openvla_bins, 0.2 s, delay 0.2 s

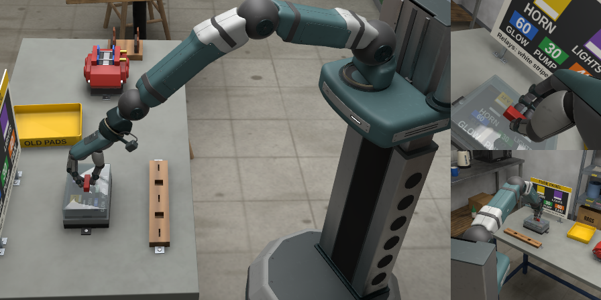R -347 75 1613, -10 84 54, -98 1 -20, 11, tips 18 34 124, 25 60 126, 5 59 126. Base. Camera 1206, 7 -76 -64

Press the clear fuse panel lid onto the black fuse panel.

136 110 119 135 124 122 144 127 114 129 126 141 129 128 141 129 128 128 128
